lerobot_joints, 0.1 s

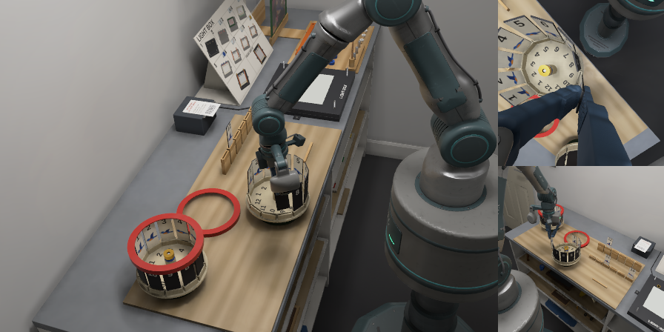R joints 0 24 121 -5 41 -9, 462 -18 182, -9 -6 -99, -22 98 -4, 2. Torso joints 260. Base. Camera 455 1032 1175, 6 -75 -65, -100 -2 -7
{"j1.pos": 0.4, "j2.pos": 23.7, "j3.pos": 120.6, "j4.pos": -5.2, "j5.pos": 40.8, "j6.pos": -8.7, "grip.pos": 2, "t1.pos": 259.8, "forward.pos": 0.0, "left.pos": 0.0, "turn_left.pos": 0.0}

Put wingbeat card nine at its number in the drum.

{"j1.pos": 0.5, "j2.pos": 24.2, "j3.pos": 120.8, "j4.pos": -5.3, "j5.pos": 40.0, "j6.pos": -8.6, "grip.pos": 0, "t1.pos": 259.9, "forward.pos": 0.0, "left.pos": -0.1, "turn_left.pos": 0.0}
